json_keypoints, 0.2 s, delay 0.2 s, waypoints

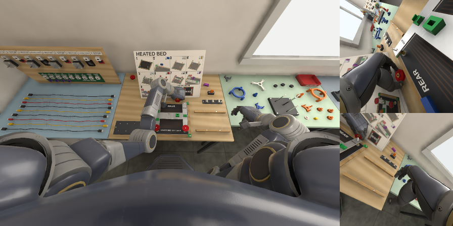R 321 -341 153, 0 0 -100, 100 0 0, 67, tips 15 5 124, 24 87 125, 6 88 125, -10 40 66, -21 40 59. L 546 -63 15, 31 -5 -95, 6 100 -3, 22, tips 13 -17 124, 16 -64 125, 6 -44 68, -10 -40 60, -21 -40 54. Base. Head 0 63. Camera 95 -1 684, 45 0 -89, 0 -100 0
{"right": {"points": [320.9, -340.8, 273.0, 277.2, -340.8, 153.0, 364.6, -340.7, 153.1], "thumb": [14.7, 5.3, 124.3], "index": [23.8, 87.4, 125.2], "middle": [6.3, 88.0, 125.2], "ring": [-9.9, 40.1, 65.7], "little": [-21.1, 39.6, 59.4]}, "left": {"points": [509.5, -57.4, 129.2, 547.7, -41.8, 14.6, 545.0, -83.9, 15.7], "thumb": [13.5, -16.7, 124.2], "index": [15.5, -64.2, 125.1], "middle": [6.2, -43.6, 67.7], "ring": [-9.6, -39.9, 59.7], "little": [-21.2, -39.9, 54.0]}, "base": [0.0, 0.0, 0.000], "head": [-0.001, 1.098]}

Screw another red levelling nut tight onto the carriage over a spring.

{"right": {"points": [321.5, -341.3, 272.8, 277.8, -340.6, 152.9, 364.9, -341.9, 152.8], "thumb": [14.8, 5.5, 124.4], "index": [23.8, 87.6, 125.2], "middle": [6.2, 87.5, 125.3], "ring": [-10.0, 40.1, 65.7], "little": [-20.8, 39.6, 59.5]}, "left": {"points": [509.9, -56.9, 139.3, 547.3, -49.2, 24.7, 545.5, -76.6, 25.6], "thumb": [15.5, -27.9, 122.8], "index": [16.5, -56.6, 122.7], "middle": [6.2, -44.1, 63.7], "ring": [-9.7, -40.9, 57.1], "little": [-21.4, -41.3, 51.3]}, "base": [-0.7, 0.4, 0.000], "head": [0.000, 1.096]}
